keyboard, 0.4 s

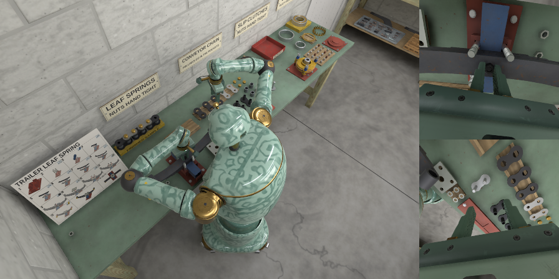R 32 1028 915, 0 100 0, -36 0 93, 55. L -128 1158 611, 0 100 0, -79 0 -61, 16. Base. Camera 1268, 0 85 53, 100 0 0

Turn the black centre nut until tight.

L> e50 x16
